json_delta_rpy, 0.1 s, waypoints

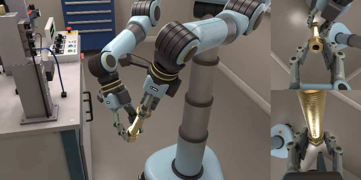R 570 -19 965, 9 51 -85, 98 -19 -1, 36. L 581 33 1086, -10 -36 -93, -97 -16 17, 32. Camera 1023 301 1471, -70 -48 -53, -56 83 0

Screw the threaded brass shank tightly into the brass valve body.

{"right": {"position": {"x": -0.4, "y": -0.8, "z": 1.1}, "rotation": {"roll": 0.4, "pitch": -0.3, "yaw": -0.7}, "grip": 0.00}, "left": {"position": {"x": -0.2, "y": -0.7, "z": 0.9}, "rotation": {"roll": -0.9, "pitch": -10.0, "yaw": -25.1}, "grip": 0.00}}
